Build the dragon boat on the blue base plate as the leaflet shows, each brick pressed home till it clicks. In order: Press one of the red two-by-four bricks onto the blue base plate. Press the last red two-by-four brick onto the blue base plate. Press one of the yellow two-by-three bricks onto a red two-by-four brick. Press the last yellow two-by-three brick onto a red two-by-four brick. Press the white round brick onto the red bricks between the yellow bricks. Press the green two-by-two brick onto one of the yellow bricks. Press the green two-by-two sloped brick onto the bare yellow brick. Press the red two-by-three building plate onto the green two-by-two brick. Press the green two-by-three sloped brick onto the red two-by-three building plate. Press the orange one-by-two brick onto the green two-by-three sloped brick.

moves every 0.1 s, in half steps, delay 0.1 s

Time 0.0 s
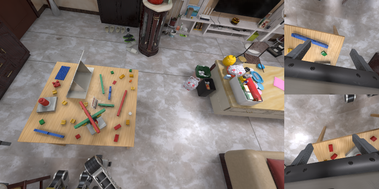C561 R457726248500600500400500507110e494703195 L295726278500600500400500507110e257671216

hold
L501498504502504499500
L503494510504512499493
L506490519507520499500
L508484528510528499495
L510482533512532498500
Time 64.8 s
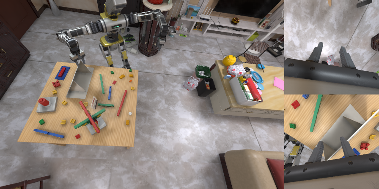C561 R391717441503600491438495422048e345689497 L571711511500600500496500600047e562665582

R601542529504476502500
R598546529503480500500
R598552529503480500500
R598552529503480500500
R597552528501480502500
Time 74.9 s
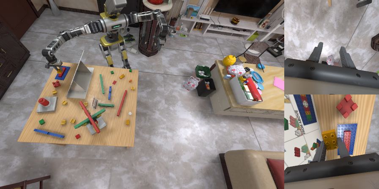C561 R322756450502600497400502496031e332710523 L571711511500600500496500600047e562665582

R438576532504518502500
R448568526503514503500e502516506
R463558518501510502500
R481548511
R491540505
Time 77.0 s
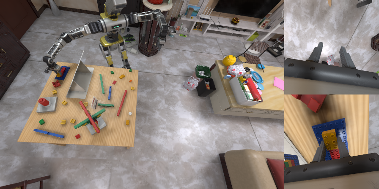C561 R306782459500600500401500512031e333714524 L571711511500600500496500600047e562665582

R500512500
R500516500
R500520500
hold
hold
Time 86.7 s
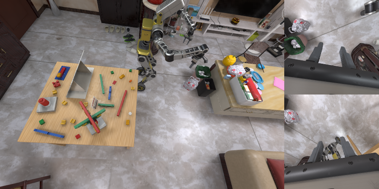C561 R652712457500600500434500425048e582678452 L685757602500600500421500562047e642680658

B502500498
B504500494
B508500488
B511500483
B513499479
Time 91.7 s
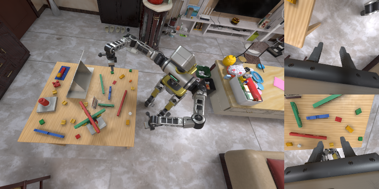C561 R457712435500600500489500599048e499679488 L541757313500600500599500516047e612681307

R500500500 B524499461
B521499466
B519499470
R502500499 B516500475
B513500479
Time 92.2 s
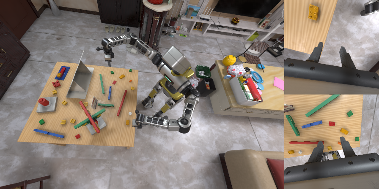C561 R450712448500600500502500600048e499679496 L518757315500600500600500503047e587681300

B510500484
R499498498 L502498499 B507500488
R499500498 B504500493
hold
hold
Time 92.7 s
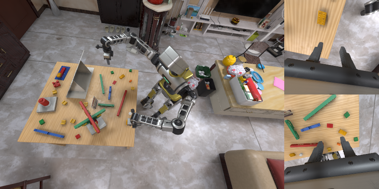C561 R448712452500600500507500600048e500678498 L510756317500600500600500499047e576680298

L491510511
L478526521
L466544531
L459558538
L458568541500502500500
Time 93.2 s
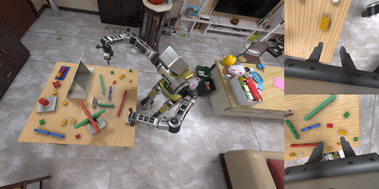C561 R449712452500600500507500600048e500679498 L505763321500600500600500499047e571684301

L461568538
L471556527
L480538520e477520522
L489518509
hold
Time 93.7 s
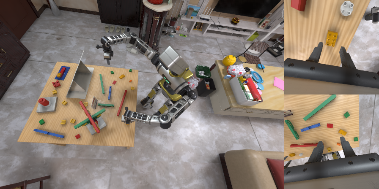C561 R448712452500600500507500600048e500678498 L497777329501600500600499498047e561694309

L500500500
hold
L500502500
L499514498
L499528498
L500540500
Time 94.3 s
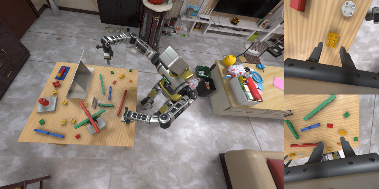C561 R449712452500600500507500600048e500678498 L497779329500600500600500498047e560695310

L500546500
L499542498500500503500
L502532499
L502518499
hold
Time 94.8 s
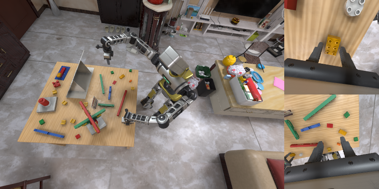C561 R448712452500600500507500600048e500678498 L497789329499600500600501498047e559702312

hold
L500498503500500500460
L501498502500500500460
L500500500500500500460
L499500498500500500490
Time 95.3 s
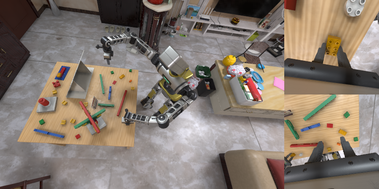C561 R448712452500600500507500600048e500678498 L497789329499600500600501498031e559702312

R502502496 L500496500500500500490
R510512484 L500478500500500500490
R520524465 L500454500e503464492
R533538443 L502426496500496500500
R541548425 L508406491500492497500
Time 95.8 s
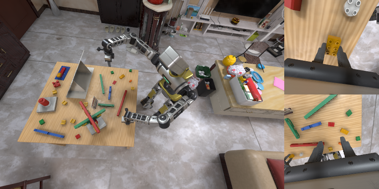C561 R451715447500600500507500600048e499679498 L497783329499600500600501498031e560699311

R545552417 L519400476502488499500
R546554416500498500500 L531404463500484500500
R548556414e479494466 L538408452500482500500e553440463
R548556414 L541410449502484499500e554444467
R546556416 L542412448500484497500e556452470
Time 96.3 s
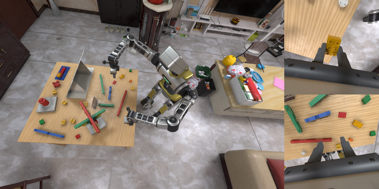C561 R463730425500600501506499600048e494679491 L504757320499600500599501511031e569683302

R546556416 L542414448499484498500e556460473
R546554416 L541412449500484500500e557460478
R546554416 L541412447502486499500e554462483
R546556416497498500500 L541412447502486499500e552464487
R546556416 L540412448499484498500
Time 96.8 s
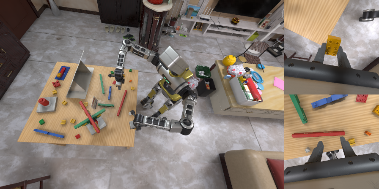C561 R476745402500600501506499600048e487679474 L515734306499600500597501525031e585672295

R548556417 L541414449499484498500
R548554414 L539418451500486500500
R548556414 L532436460500490500500
R548556414500498500500 L522454473500492500500
R546556416 L510478487
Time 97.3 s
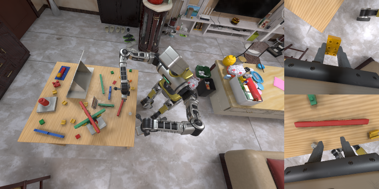C561 R489760379500600500505500600048e483684451 L524713294499600500593501536031e596665293

R546554416 L502492496
R545554417e521532411 L500500500
R544552423e526532417
R536542438e527526433
R523530456 Le500496503
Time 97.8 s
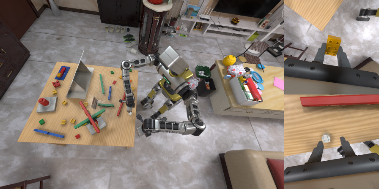C561 R501774358500600501504499600048e488693426 L525712293499600500593501537031e597664293

R512512477
R505504493
hold
hold
hold
hold
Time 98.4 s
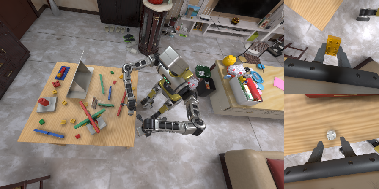C561 R503777353500600500504500600048e491696419 L525711293499600500593501537031e597664294

R497498500
hold
hold
hold
R498514501500498500500
R496530501
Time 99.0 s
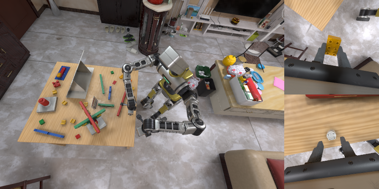C561 R503776353500600500504500600048e491696420 L525711293499600500593501537031e597664294

R497544500500498500500
R497548500
R499544498
R499534498
R500518500
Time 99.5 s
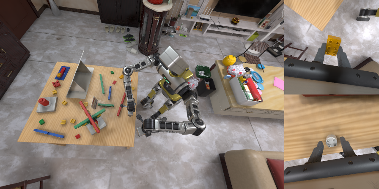C561 R502787353500600500503500600048e492702418 L525711293499600500593501537031e597664294

hold
hold
R500500500500500500460
R500500500500500500460
R500500500500500500467
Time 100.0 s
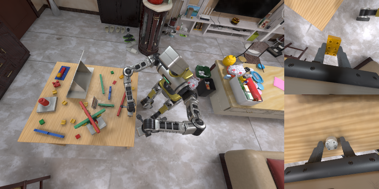C561 R502789353500600500503500600034e492703418 L525711293499600500593501537031e597664294

hold
R500496500
R500482500
R500464500
R500440500
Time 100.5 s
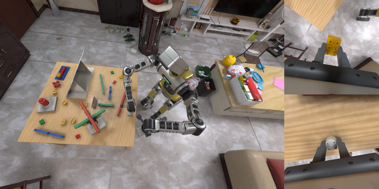C561 R502787353500600500503500600031e492702418 L525711293499600500593501537031e597664294

R495424504
R484424524
R471436546502502499500
R461450559
R459462563500502500500
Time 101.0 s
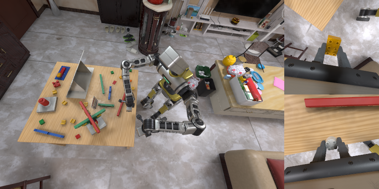C561 R498769360500600500504500600031e488692426 L525711293499600500593501537031e597664294

R468474551500502500500
R477484535
R489494518
hold
hold
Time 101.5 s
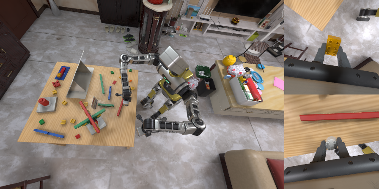C561 R491764370500600500504500600031e484688439 L525711293499600500593501537031e597664294

R500500500
B500500499
B498500495
B495500488
B490500480
L498498501 B486500471
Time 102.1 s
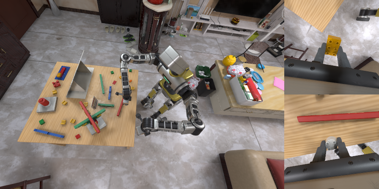C561 R491764373500600500507500600031e485688441 L523712296499600500594501535031e596664294

B482501462
R500500503 L500500503 B479501454
B475501448
B472501441
R501498502500502500500 L498498501 B469502435
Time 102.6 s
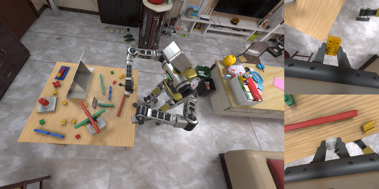C561 R496764396500600500523500597031e499688462 L515712314499600500598501520031e587664300

B467502430
R500500500 B465503425
B463503421
R500500500 B462503419
B461503417
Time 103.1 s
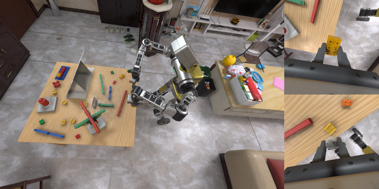C561 R512764432500600500549500587031e532688493 L508711348499600500600501492031e574664315

B461503416
R500500500 B461503416
L500500500 B461503417
B462503418
B463503421
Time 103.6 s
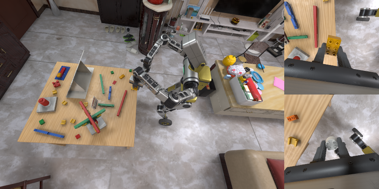C561 R541764465500600500573500568031e579688518 L512711387500600500593501462031e565664335

B465502424
B466502429
B469502434
B472502440
R499500498 B475501447
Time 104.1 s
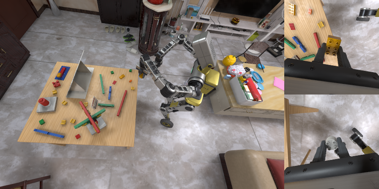C561 R574764485500600500589500546031e625688526 L524711418500600501579501439031e561664354

L499502498 B478501454
B482501461
R499500498 B486500469
L499500498 B490500478
B494500487
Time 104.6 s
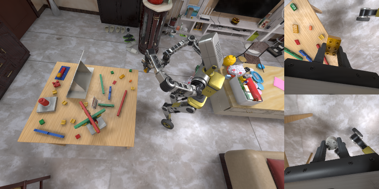C561 R593764493500600500595500532031e653688525 L535712433500600501569501428031e562664365

R499500498500498500500 L500500497
hold
hold
hold
hold
B502500498
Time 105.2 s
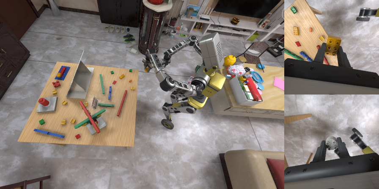C561 R595764493500600500595500532031e656688525 L536711434500600501568501427031e562664367

B509500493
B518500486
B527500479
B535499473
B542498466
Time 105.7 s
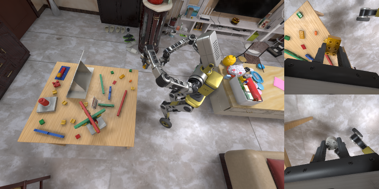C561 R592764502500600500596500527031e655688529 L530711445500600501565501424031e555664375

B549498461
L500500503 B556498456
R501500502 L500502503 B561498452
B565497448
B568496445
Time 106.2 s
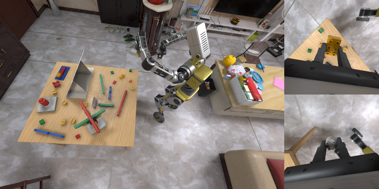C561 R586764532500600500599500512031e653688548 L516712487500600501552501415031e531664411

B571496444
B572496443
B571497444
B569497445
B567497446
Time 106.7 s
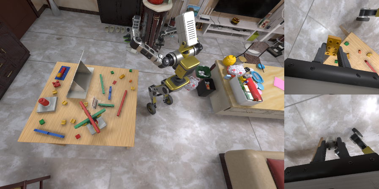C561 R586764573500600500600500491031e655688575 L508712543500600501533501406031e507664466

L500498500 B564496449
B560497453
R500500500 B554498457
B547499462
B540499468
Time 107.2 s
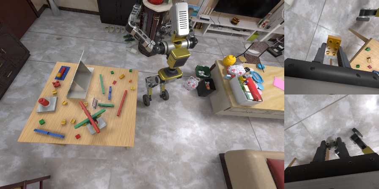C561 R592764608500600500596500473031e661688598 L510712592500600501516501401031e495664517

B533499474
L500500497 B525499480
B515500488
R499498498 L499498496 B507500495
R497498497 B503500502
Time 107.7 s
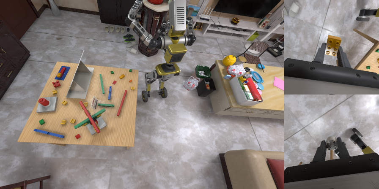C561 R597764622500600500594500466031e665688608 L514712612500600500508500400031e493664543

B506500510
B513500518
B519501526
L497502503 B525501534
B529501541
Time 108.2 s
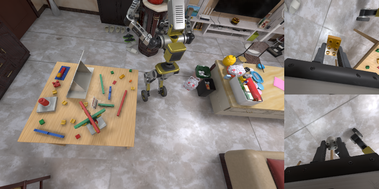C561 R588764627500600500596500472031e658688616 L506711612500600501514501401031e490664542

B534501548
L500502500 B538502554
R497500500 L499502498 B543502560
B546503566
B549503571
